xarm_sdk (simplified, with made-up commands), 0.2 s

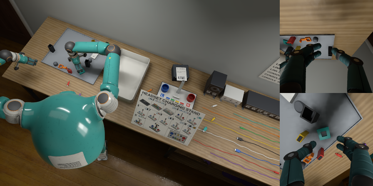R 479 -36 87, -2 -2 -100, -96 -27 3, 54, tips 0 -36 145, 12 35 147, -12 35 147. L 520 270 157, 40 -30 -87, 60 80 0, 27, tips 0 23 145, 12 -21 146, -12 -21 147. Base. Camera -405 -296 1492, 41 -10 -91, -13 -99 6
right.set_servo_cartesian([478.8, -35.7, 87.4, 178.3, -0.9, -74.6])
right.set_gripper_position(363)
right.move_thumb(0.0, -35.8, 145.0)
right.move_index(11.5, 35.1, 147.0)
right.move_middle(-11.5, 35.2, 146.6)
left.set_servo_cartesian([520.1, 269.7, 156.6, -179.9, 30.0, 143.4])
left.set_gripper_position(182)
left.move_thumb(0.0, 22.6, 145.2)
left.move_index(11.5, -21.4, 146.4)
left.move_middle(-11.5, -21.5, 146.6)
base.move(0.0, 0.0, 0.0)

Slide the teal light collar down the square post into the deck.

right.set_servo_cartesian([479.1, -23.2, 56.5, 178.7, -0.7, -74.6])
right.set_gripper_position(364)
right.move_thumb(0.0, -36.1, 145.1)
right.move_index(11.5, 35.1, 147.1)
right.move_middle(-11.5, 35.1, 146.7)
left.set_servo_cartesian([520.1, 269.3, 156.9, -179.9, 30.0, 143.4])
left.set_gripper_position(180)
left.move_thumb(0.0, 22.7, 145.2)
left.move_index(11.5, -21.5, 146.4)
left.move_middle(-11.5, -20.7, 146.5)
base.move(0.0, -0.1, 0.0)
